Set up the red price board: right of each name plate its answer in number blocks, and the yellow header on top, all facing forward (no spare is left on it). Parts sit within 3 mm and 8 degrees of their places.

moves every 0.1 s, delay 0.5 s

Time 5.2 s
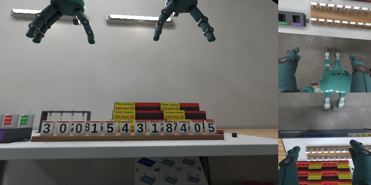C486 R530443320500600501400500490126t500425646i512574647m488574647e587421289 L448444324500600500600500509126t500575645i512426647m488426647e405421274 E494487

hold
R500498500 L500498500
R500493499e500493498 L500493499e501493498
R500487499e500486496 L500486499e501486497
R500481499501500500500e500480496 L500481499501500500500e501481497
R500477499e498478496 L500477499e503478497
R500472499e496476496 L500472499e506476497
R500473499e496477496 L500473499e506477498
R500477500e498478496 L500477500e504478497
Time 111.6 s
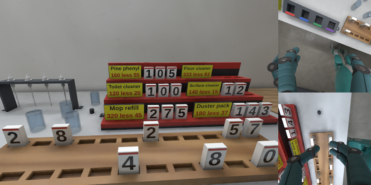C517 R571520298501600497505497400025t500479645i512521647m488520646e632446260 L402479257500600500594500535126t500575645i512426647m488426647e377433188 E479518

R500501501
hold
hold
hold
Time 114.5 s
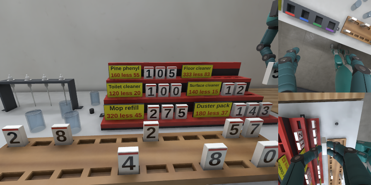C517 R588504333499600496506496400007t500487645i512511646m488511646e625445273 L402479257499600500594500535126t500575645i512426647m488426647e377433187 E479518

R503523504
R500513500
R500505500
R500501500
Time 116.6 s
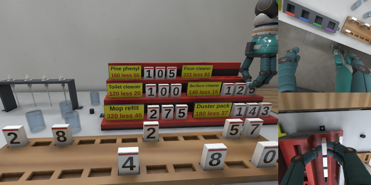C517 R598524354500600496506496400007t500487645i512511646m488511646e617453285 L402479257500600500594500535126t500575645i512426647m488426647e377433187 E479518

R500501500t500499500i500501500m500501500
Rt500498500i500502500m500502500
R500500499t500497500i500503500m500503500
R500497498t500496500i500504500m500504500
R500491498t500494500i500507500m500507500
R495481497t500496500
R487474494
R469478486
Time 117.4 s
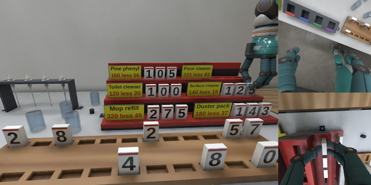C517 R598524354500600496506496400012t500484645i512513646m488513646e617453285 L402480257500600500594500535126t500575645i512426647m488426647e377433187 E479518

R453487479t500499500
R445494475e497492501
R444499474
R443502473500500501500
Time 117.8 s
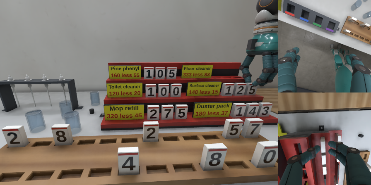C517 R597519352500600497506497400023t500479645i512519646m488519646e618450284 L402479257500600500594500535126t500575645i512426647m488426647e377433187 E479518

R443503474
R444504474
R444504474e478497518
R443504473e473496520
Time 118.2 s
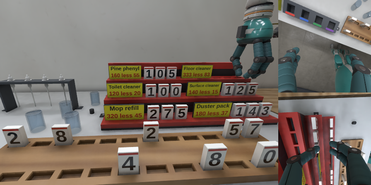C517 R574513342501600497506497400025t500478645i512520646m488520646e617447284 L402479257500600500594500535126t500575645i512426647m488426647e377433188 E479518

R444504473e469497521
R445505473
R444503475
R445507475
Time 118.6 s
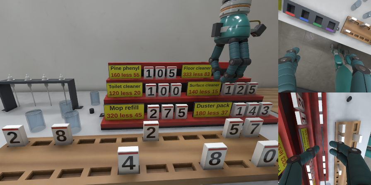C517 R552515332500600497506497400025t500478645i512520646m488520646e609447291 L402479257500600500594500535126t500575645i512426647m488426647e377433187 E479518

R448512476
R461522481
R476531488e475511510
R490529495
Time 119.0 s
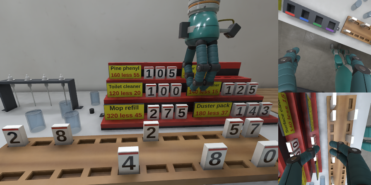C517 R528516320500600497506497400025t500478645i512520646m488520646e594446300 L402479257499600500594500535126t500575645i512426647m488426647e377433187 E479518

R497521499
R500512500
R500505500
R500501500
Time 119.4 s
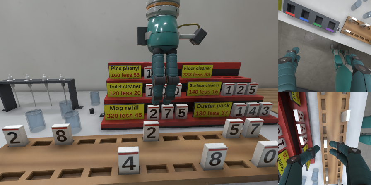C517 R507526311501600497506497400025t500478645i512520646m488520646e579450307 L402479257500600500594500535126t500575645i512426647m488426647e377433187 E479518

hold
hold
R501506501t500504500i500495500m500495500
R501512502500501499500
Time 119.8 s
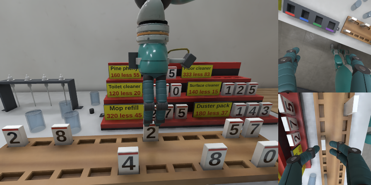C517 R506532311500600497506497400025t500478645i512520646m488520646e577453308 L402479257500600500594500535126t500575645i512426647m488426647e377433187 E479518

R501512501t500504500i500495500
R501508501500500500500t500504500i500495500m500495500
R500504500t500504500i500495500m500495500
R500502500t500504500i500495500m500495500
R500500500t500504500i500495500m500495500
